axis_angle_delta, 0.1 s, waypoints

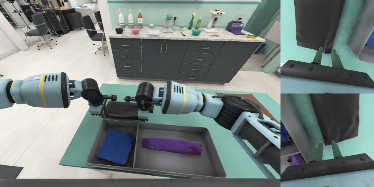R 477 -18 853, 10 0 -100, 99 -11 10, 28. L 501 207 852, 8 -2 -100, -99 10 -9, 28. Base. Head 0 46. Camera 179 0 1348, 70 0 -72, 0 -100 0

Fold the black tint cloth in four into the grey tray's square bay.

right position: 0.8 0.6 4.6; rotation: 0.24 0.18 -0.95 7.9; gripper: 3.1
left position: 3.0 -1.0 4.0; rotation: -0.23 0.22 -0.95 7.9; gripper: 3.1
base: 0.0 0.1 0.0
head: -0.3 0.0
